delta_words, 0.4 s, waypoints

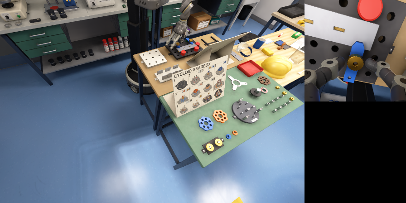R 265 685 1083, 0 100 -1, -78 0 -62, 38, tips 0 -32 176, 30 116 164, 0 30 178, -30 118 163. Base. Camera 1588, 3 84 54, 100 -4 0

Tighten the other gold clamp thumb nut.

R right 1 up 1 ccw 54 open 1t500499500i500508494m500500500r500507495 B500500500
